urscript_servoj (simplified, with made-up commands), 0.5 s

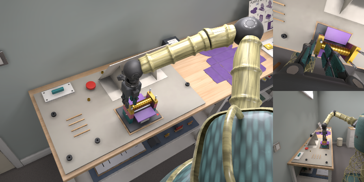R joints 125 51 48 125 -79 -67 73, 599 -222 184, 0 0 -100, -15 -99 0, 32. Torso joints 729. Base. Camera 130 248 1097, 43 -46 -78, -65 -76 10
servoj([2.1751, 0.8850, 0.8414, 2.1790, -1.3872, -1.1730, 1.2747])
rq_move(182)
set_torso([0.729])
set_base([0.000, 0.000, 0.0000])

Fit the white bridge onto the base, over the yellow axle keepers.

servoj([2.1679, 0.8121, 0.8981, 2.0820, -1.3179, -1.2037, 1.0404])
